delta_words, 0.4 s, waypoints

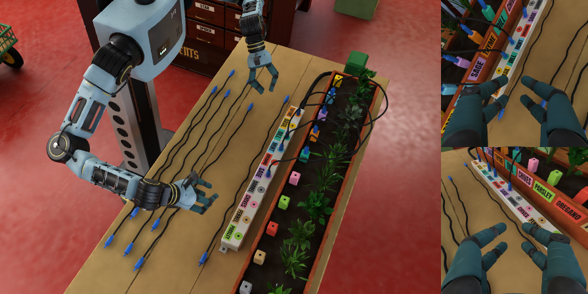R -40 1082 612, 69 64 34, 47 -3 -88, 23, tips 18 -20 131, 19 19 131, -19 19 131, -19 -20 131. L 159 1045 1023, 27 80 -54, -95 31 -1, 19, tips 18 18 131, 19 -18 131, -19 -18 131, -19 17 131. Base. Camera 1202, 0 81 59, 100 0 0

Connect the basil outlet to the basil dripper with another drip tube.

R left 119 down 1 near 94 tipnear 17 ccw 16 tipleft 18t500500500i500500500m500500500r500500500 L left 75 down 21 near 5 tipaway 17 cw 10 tipleft 5 close 1i500500500m500499500r500500500 B500500500
